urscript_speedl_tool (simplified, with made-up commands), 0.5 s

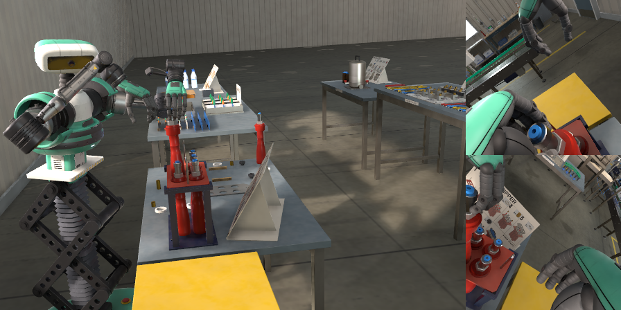R -321 308 1550, 0 100 -1, 100 0 7, 38, tips 15 20 125, 21 73 126, 4 73 126, -12 74 122, -28 76 109. L -248 343 1732, -7 98 -17, -13 16 98, 20, tips 15 -29 124, 21 -66 125, 4 -64 125, -13 -61 122, -28 -62 110. Base. Camera 799, -2 28 96, 100 5 0

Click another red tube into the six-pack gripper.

right: speedl(in_tool([0.000, 0.000, 0.000, 0.00, 0.00, 0.00]), a=5)
right: rq_move(154)
right: set_thumb([0.000, 0.000, 0.000])
right: set_index([0.000, 0.000, 0.000])
right: set_middle([0.000, 0.000, 0.000])
right: set_ring([0.000, 0.000, 0.000])
right: set_little([0.000, 0.000, 0.000])
left: speedl(in_tool([-0.019, -0.010, 0.163, -0.26, -0.14, -0.01]), a=5)
left: rq_move(241)
left: set_thumb([0.000, 0.000, 0.000])
left: set_index([0.000, 0.000, 0.000])
left: set_middle([0.000, 0.000, 0.000])
left: set_ring([0.000, 0.000, 0.000])
left: set_little([0.000, 0.000, 0.000])
set_base([0.000, 0.000, 0.000])
